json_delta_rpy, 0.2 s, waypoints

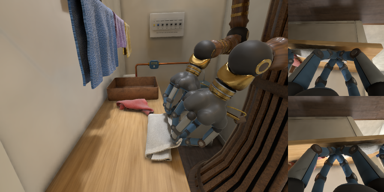R 438 71 908, 48 16 -86, 56 70 44, 5, tips 0 -14 176, 9 -1 173, 0 11 174, -12 2 175. L 438 248 908, 47 -16 -87, -57 70 -44, 3, tips 0 14 177, 10 2 174, -1 -9 174, -14 -3 177. Base. Camera 534 632 1202, 3 -93 -36, -100 -2 -3

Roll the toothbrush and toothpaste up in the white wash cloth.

{"right": {"position": {"x": -5.8, "y": 0.2, "z": -2.3}, "rotation": {"roll": -1.0, "pitch": -0.9, "yaw": -0.3}, "grip": 0.00, "thumb": {"thumb_x": 0.0, "thumb_y": 6.3, "thumb_z": -3.3}, "index": {"index_x": -6.8, "index_y": 1.0, "index_z": -4.1}, "middle": {"middle_x": -0.1, "middle_y": -8.9, "middle_z": -5.1}, "ring": {"ring_x": 9.5, "ring_y": -1.9, "ring_z": -5.4}}, "left": {"position": {"x": -6.6, "y": 0.2, "z": -2.6}, "rotation": {"roll": 1.0, "pitch": -1.0, "yaw": 0.8}, "grip": 0.00, "thumb": {"thumb_x": 0.0, "thumb_y": -8.9, "thumb_z": -5.1}, "index": {"index_x": -6.3, "index_y": -2.2, "index_z": -3.7}, "middle": {"middle_x": 0.2, "middle_y": 7.9, "middle_z": -4.4}, "ring": {"ring_x": 13.1, "ring_y": 3.0, "ring_z": -7.5}}, "base": {"forward": -0.1, "left": 0.0, "turn_left": 0.0}}
